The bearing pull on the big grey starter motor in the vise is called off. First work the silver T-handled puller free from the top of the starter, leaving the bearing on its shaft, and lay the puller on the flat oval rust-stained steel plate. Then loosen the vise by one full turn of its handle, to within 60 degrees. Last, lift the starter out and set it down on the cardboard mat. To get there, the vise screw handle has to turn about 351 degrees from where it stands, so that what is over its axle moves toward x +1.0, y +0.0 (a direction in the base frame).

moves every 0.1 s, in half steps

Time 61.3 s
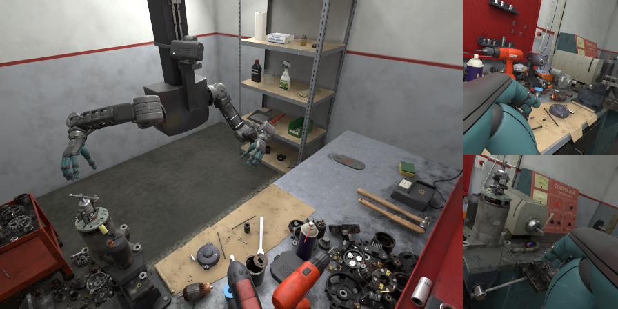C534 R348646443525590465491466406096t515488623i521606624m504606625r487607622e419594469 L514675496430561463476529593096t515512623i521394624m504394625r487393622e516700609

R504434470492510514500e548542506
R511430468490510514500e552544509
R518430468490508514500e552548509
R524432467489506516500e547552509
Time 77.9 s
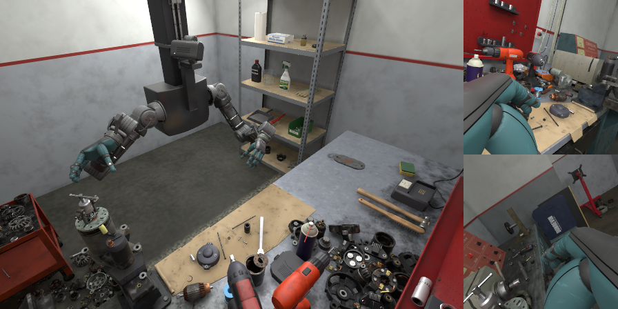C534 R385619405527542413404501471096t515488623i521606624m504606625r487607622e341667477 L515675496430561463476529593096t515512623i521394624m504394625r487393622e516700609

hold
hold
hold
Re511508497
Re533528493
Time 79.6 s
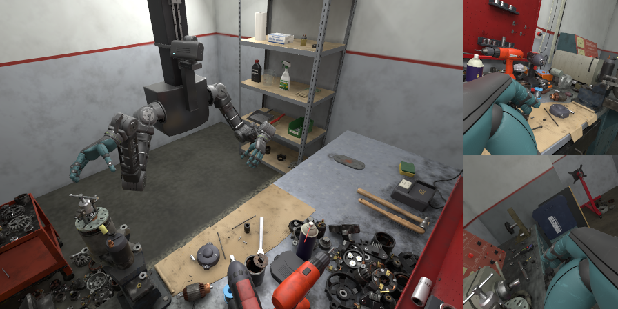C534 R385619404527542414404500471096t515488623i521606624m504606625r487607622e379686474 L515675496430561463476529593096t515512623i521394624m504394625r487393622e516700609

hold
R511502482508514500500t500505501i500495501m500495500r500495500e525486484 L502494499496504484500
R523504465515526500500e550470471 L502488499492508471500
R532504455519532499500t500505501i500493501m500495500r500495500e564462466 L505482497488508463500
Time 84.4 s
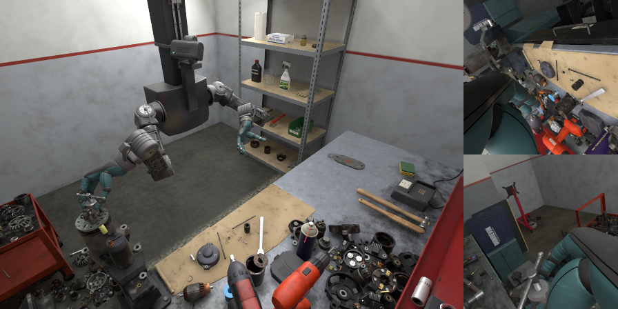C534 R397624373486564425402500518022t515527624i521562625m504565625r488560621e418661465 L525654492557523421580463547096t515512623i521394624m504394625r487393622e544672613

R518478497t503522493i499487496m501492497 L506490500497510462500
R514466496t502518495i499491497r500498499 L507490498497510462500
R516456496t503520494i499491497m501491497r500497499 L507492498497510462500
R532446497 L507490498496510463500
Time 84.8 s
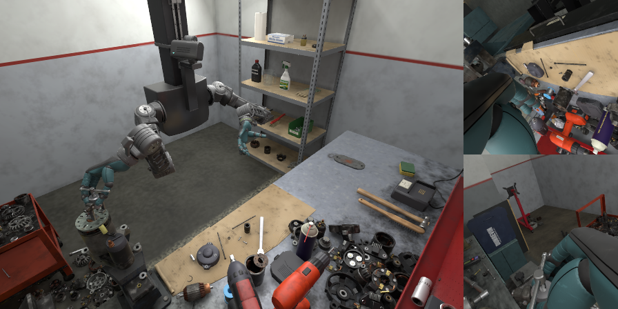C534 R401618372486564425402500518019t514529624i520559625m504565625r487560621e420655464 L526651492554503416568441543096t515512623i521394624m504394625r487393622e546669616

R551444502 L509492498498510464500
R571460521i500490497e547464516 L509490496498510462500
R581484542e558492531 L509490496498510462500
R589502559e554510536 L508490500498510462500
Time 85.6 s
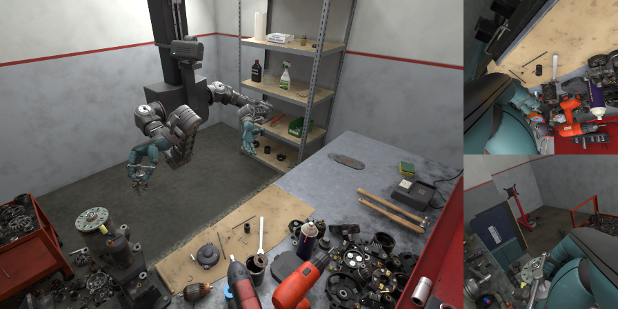C534 R432612390486564425402500518018t515529624i521559625m504565625r487559621e438651473 L529645491535475410533413536096t515512623i521394624m504394625r487393622e550661620

L509488496500510463500
L507488496500510463500
L509488496500508463500
L511488499500508463500
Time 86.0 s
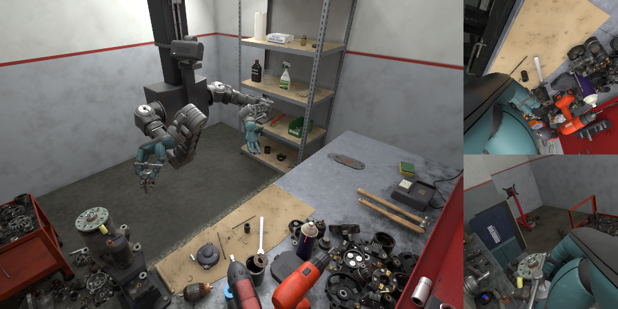C534 R434612391486564425402500518018t515529624i521559625m504565625r487559621e439651474 L531643490521468407511407534096t515512623i521394624m504394625r487393622e552656622

L511488499500508465500
L507492498500506477500
hold
hold
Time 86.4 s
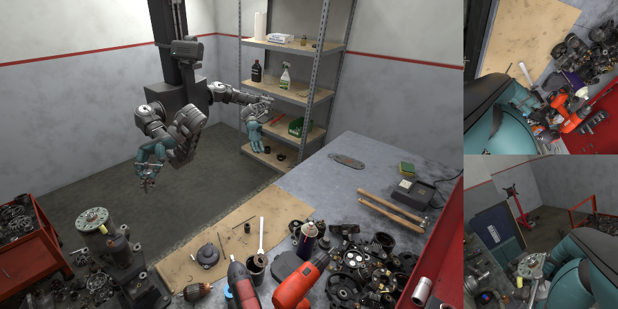C534 R434612391486564425402500518018t515529624i521559625m504565625r487559621e439651474 L532641490511466407496406534096t515512623i521394624m504394625r487393622e553654623

L498500499500500500500
R505502504500498500500
R532518518500488500500
R563536533500476500500
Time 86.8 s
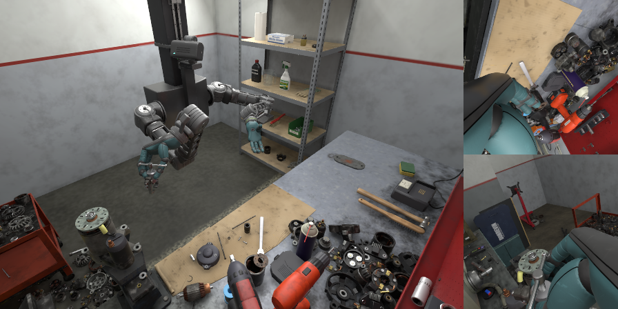C534 R437613392489564424401500515018t515529624i521559625m504565625r487559621e439653476 L531641490511466407496406534096t515512623i521394624m504394625r487393622e553654623

R581546542500470500500e510556536
R581546544500468500500e499554527
R580546542500470500500e493550523
R580546542502470501500e491546523
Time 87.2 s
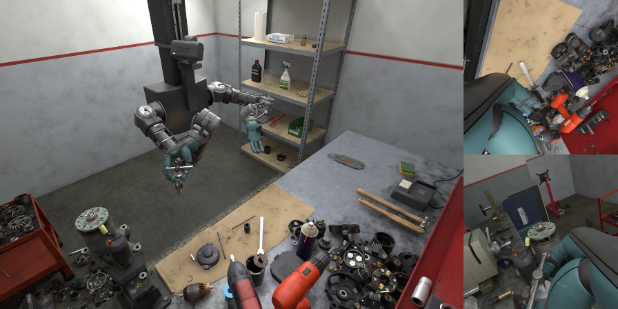C534 R456624403508564424400500490018t515529624i521559625m504565625r487559621e440665482 L531641490511466407496406534096t515512623i521394624m504394625r487393622e553654623

R581546542502468501500e490542520
R581546542500468500500e489540518
R580546540500470500500e487536517
R580546540500470500500e489532518
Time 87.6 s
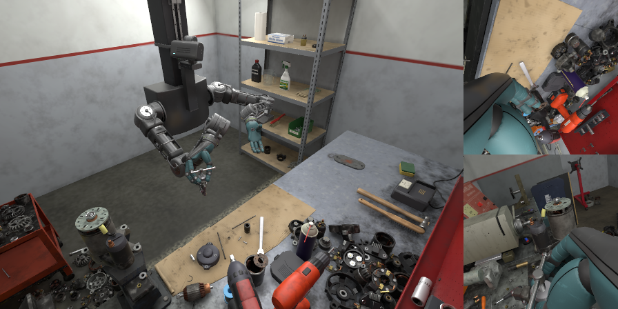C534 R474634411524564427405500469018t515529624i521559625m504565625r487559621e438673486 L531641490511466407496406534096t515512623i521394624m504394625r487393622e553654623

R580544540502468501500e491528518
R580546542502468501500e490526514
R580544540501468498500e490524514
R580546540501468498500e486520506
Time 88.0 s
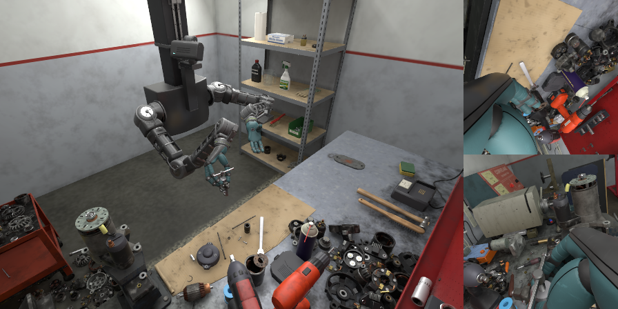C534 R491644420540564435415500448018t515529624i521559625m504565625r487559621e436679490 L531641490511466407496406534096t515512623i521394624m504394625r487393622e553654623

R580546540502468501500e491518510
R580546540500470500500e498518520
R582546540500470500500e496516513
R582546540500468500500e491510504
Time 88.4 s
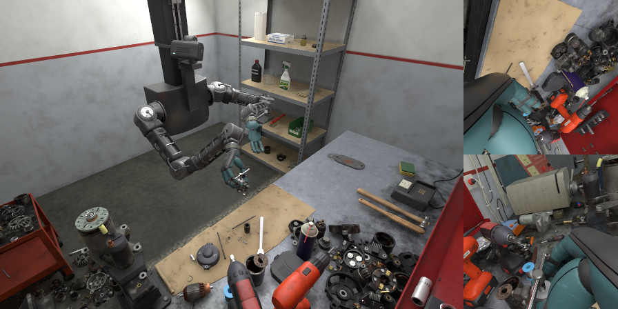C534 R509654429553564445428500430018t515529624i521559625m504565625r487559621e434682492 L532641490511466407496406534096t515512623i521394624m504394625r487393622e553654623

R579546537500468500500e496510507
R579544537502468501500e501508513
R582546540502468501500e498502499
R582542540501470498500t503520493i499492497m500491496e494492484
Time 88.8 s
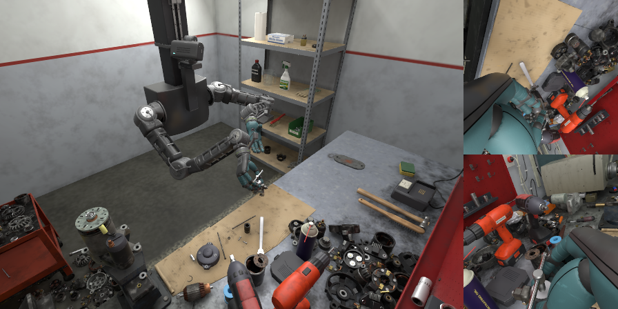C534 R526665438564565459446500416018t515529624i521559625m504565625r487559621e434684493 L532641490511466407496406534096t515512623i521394624m504394625r487393622e553654623

R581544538501470498500e490484470
R575542534500470500500e492476464
R546526520500480500500e495482474
R517508507e497492489
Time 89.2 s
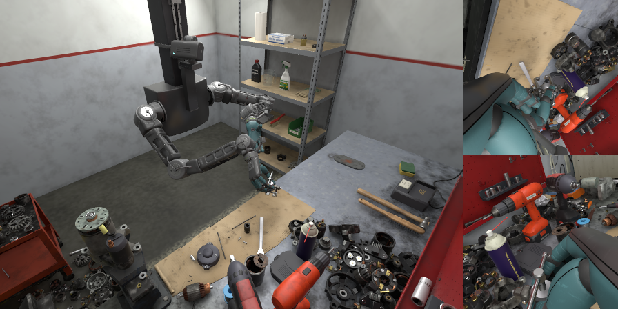C534 R539672445570564470460500408018t516529624i520560625m504565625r487558621e433680488 L532641490511466407496406534096t515512623i521394624m504394625r487393622e553654623

hold
hold
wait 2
R499496498
hold
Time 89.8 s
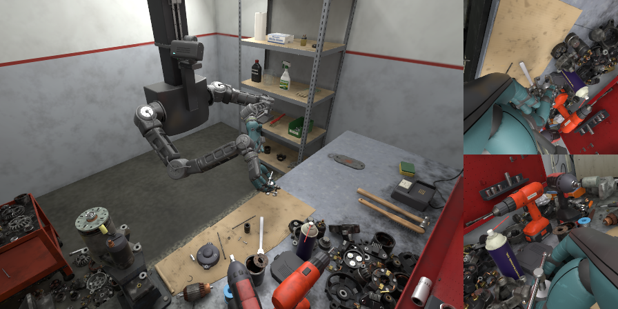C534 R539672445570564470461500408018t516529624i520560625m504565625r487558621e432680487 L531641490511466407496406534096t515512623i521394624m504394625r487393622e553654623

hold
hold
B501500502
B505500509
Rt501519494i500491497m501490497r501498499 B510500519
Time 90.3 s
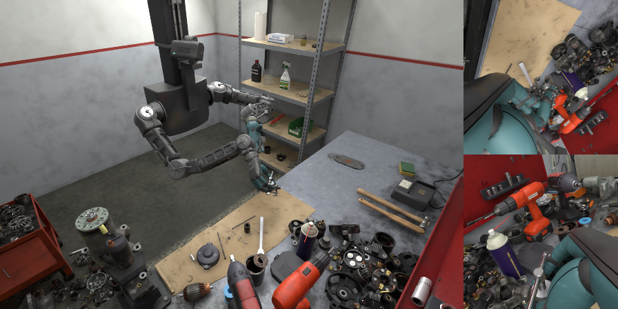C534 R540672445571564471461500408018t516529624i520560625m504565625r487558621e434680487 L533641491512466407496406534096t515512623i521394624m504394625r487393622e553654624

B515499530
B521498539
B526497548
L502500499 B531496556
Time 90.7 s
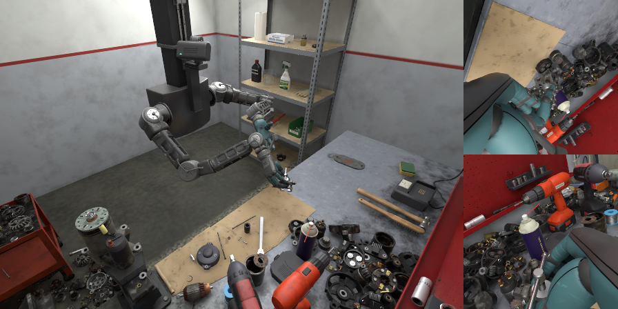C534 R560672452573564478471500404018t516529624i521559625m504565625r488558621e450680483 L547641497522466409492406533096t515512623i521394624m504394625r487393622e553654631

R502496499 B535495564
B538492570
B541489575
B543486579
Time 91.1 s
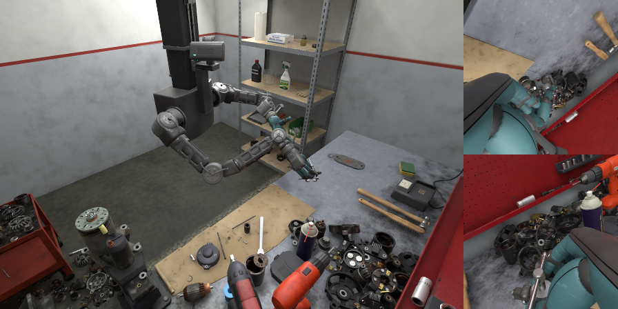C534 R593672469576564493491500400018t516529624i521559625m504565625r488558620e479680477 L572641510540466415486406531096t515512623i521394624m504394625r487393622e551654643

B545483583
B545480584
B543478584
B541475583
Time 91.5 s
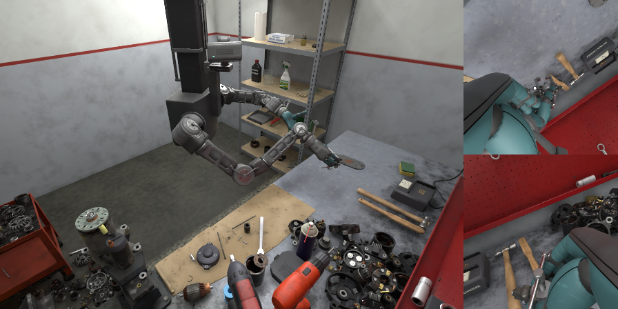C534 R623671490576564509512500401018t516529624i521559625m504565625r488558620e513680474 L593641526557466425479406527096t515512623i521394624m504394625r487393622e543654653

B538474581
B535473577
B530473572
B526474566
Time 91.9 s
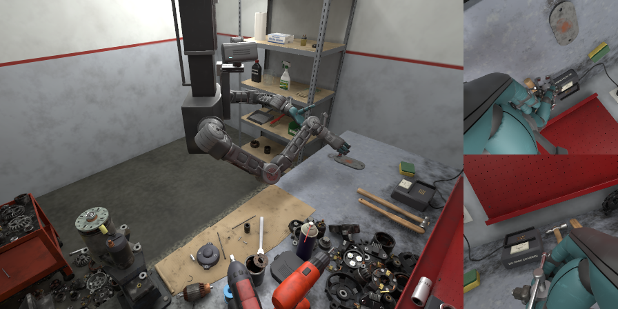C534 R648671520571564528537500407018t516529624i521559625m504565625r488558620e541680475 L610641547574466442473406521096t515512623i521394624m504394625r487393622e530654656

B522476560
B518479552
B513482543
B509486533
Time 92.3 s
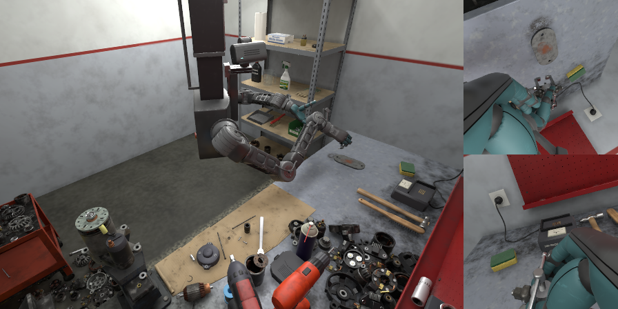C534 R656671539566564539551500414018t516529624i521559625m504565625r488558620e558680479 L615641560582466454470406517096t515512623i521394624m504394625r487393622e519654656

B507490523
B504495513
hold
hold
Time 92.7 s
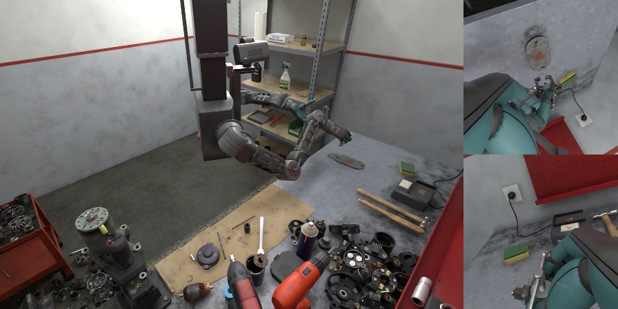C534 R658671545564564542555500416018t516529624i521559625m504565625r488558620e563680480 L615641564584466458469406515096t515512623i521394624m504394625r487393622e516654655

hold
Rt500520493i499492497m501490495r500499500
hold
hold
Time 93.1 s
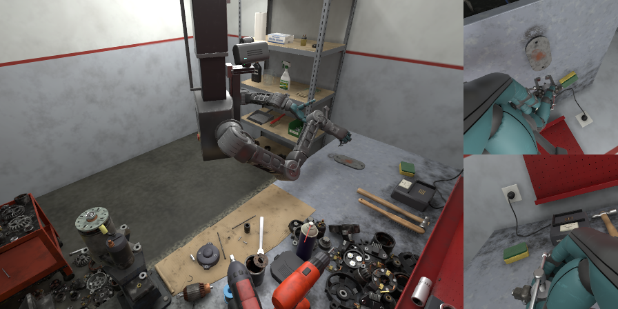C534 R657671545564564542555500416018t515529624i521559625m504565625r488559621e563680480 L615641564584466458470406515096t515512623i521394624m504394625r487393622e516654656

hold
R511512497512500508500e504496493
R524528495525500515500e510490486
R531536492530500519500e514486481
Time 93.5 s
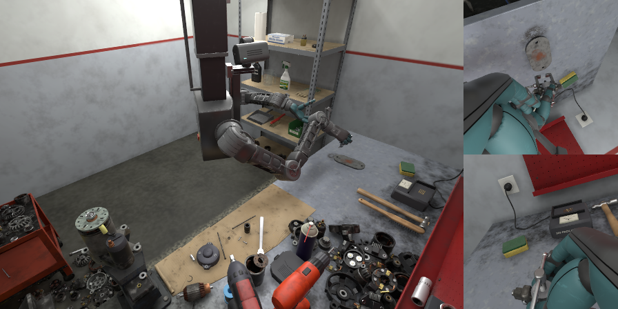C534 R659673545562564546555507417018t515529624i520559625m505565625r488559621e563679479 L615641564584466458470406515096t515512623i521394624m504394625r487393622e516654655

R531534492530500519500e513486483
R529534494529500521500t501519494r500497499e508490488
R529536494529500521500e507492490
R527536493530500519500e508490486
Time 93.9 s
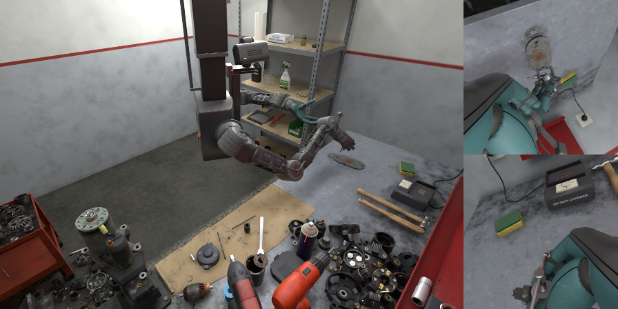C534 R665681544553561559552533421018t515529624i520559625m505565625r488559621e566677476 L615641564584466458470406515096t515512623i521394624m504394625r487393622e516654655

R527536491530500519500e505494489
R524538490528500518500
R521546492528500518500
R517554490530500519500
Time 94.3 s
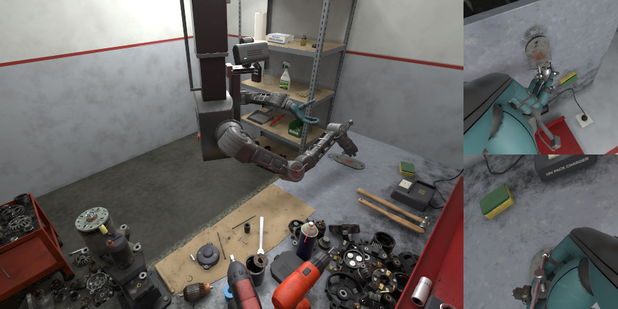C534 R670691543544552573545558432018t515529624i520559625m505565625r488559621e566677475 L615641564584466458470406515096t515512623i521394624m504394625r487393622e516654655

R514560487530500519500
R510556486524500517500
R505544489519500514500
R504522495512500508500
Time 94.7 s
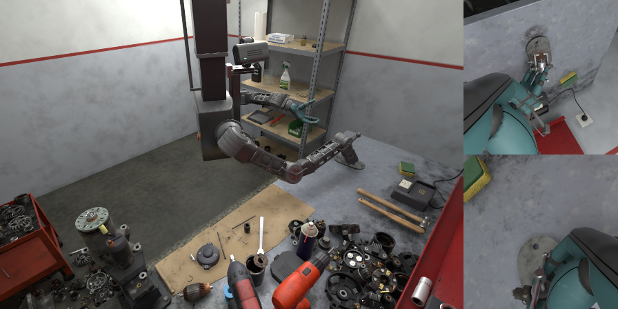C534 R672702541538543582537574444018t515529624i520559625m505565625r488559621e564679475 L615641564584466458470406515096t515512623i521394624m504394625r487393622e516654655

hold
hold
R501500498
R501504498
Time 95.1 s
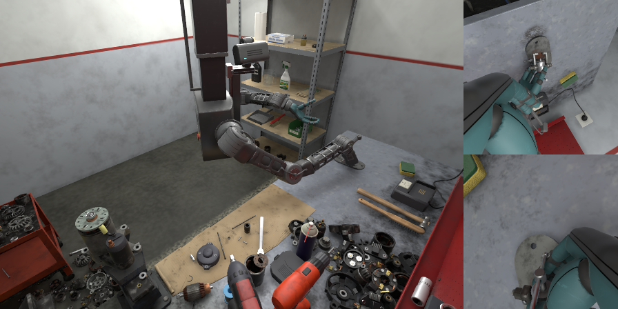C534 R672703541537542583536576446018t515529624i520560625m505565625r488559621e564679475 L615641564584466458470406515096t515512623i521394624m504394625r487393622e516654655

R501508498
R500510500
R500510500
R502510501
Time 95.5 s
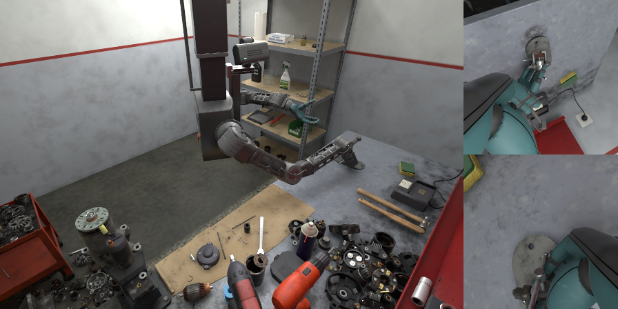C534 R672705541537542583536576446018t516529624i520560625m505565625r488558621e564679475 L615641564584466458470406515096t515512623i521394624m504394625r487393622e516654655

R500498500
hold
hold
hold
